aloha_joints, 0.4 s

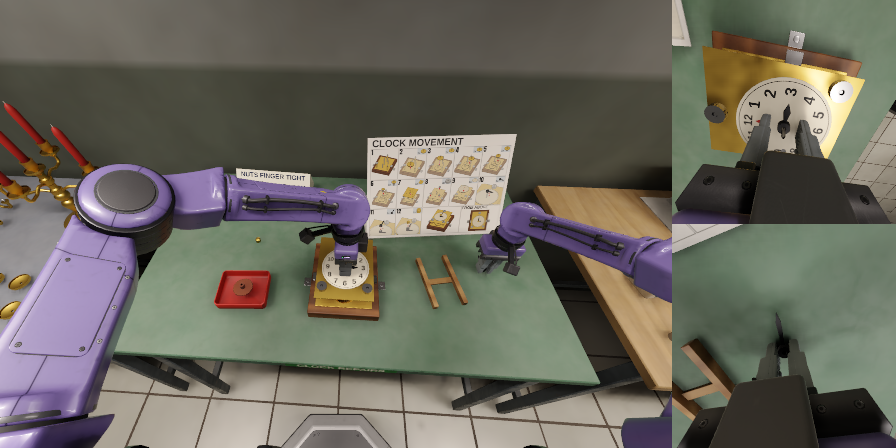R joints 94 56 54 76 -60 -68 38, 537 -423 15, 0 0 -100, -7 -100 0, 15. L joints 102 6 61 83 -52 -76 -3, 492 -24 104, 0 0 -100, -100 6 0, 34. Torso joints 805. Base. Head 0 50. Camera 127 0 696, 64 0 -77, 0 -100 0
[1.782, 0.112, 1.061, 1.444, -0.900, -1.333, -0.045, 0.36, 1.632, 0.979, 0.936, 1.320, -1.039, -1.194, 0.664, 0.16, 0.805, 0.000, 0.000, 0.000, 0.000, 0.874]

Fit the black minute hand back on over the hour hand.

[1.860, 0.159, 1.087, 1.478, -0.823, -1.399, 0.020, 0.36, 1.741, 1.015, 0.926, 1.427, -1.032, -1.287, 0.763, 0.00, 0.804, 0.000, 0.000, 0.000, 0.000, 0.873]
